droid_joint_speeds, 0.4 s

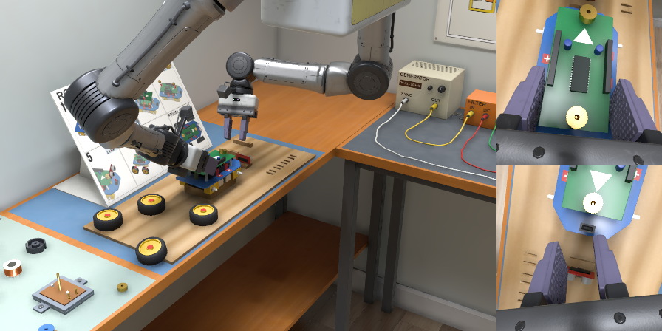R joints -2 11 -16 98 40 -94 87, 339 -123 960, -18 47 -87, 93 37 1, 28. L joints 39 32 -98 87 -66 16 -83, 340 23 941, -1 -81 -58, -100 1 0, 63. Torso joints 638. Base. Camera -602 1200 1672, 51 -74 -44, -83 -56 -1

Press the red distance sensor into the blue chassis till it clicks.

[-0.19, -0.09, 0.54, -0.22, 0.59, 0.29, -0.07, 0.70, 0.00, 0.00, 0.00, 0.00, 0.00, 0.00, 0.00, 0.49, 0.000, 0.000, 0.000, 0.000]
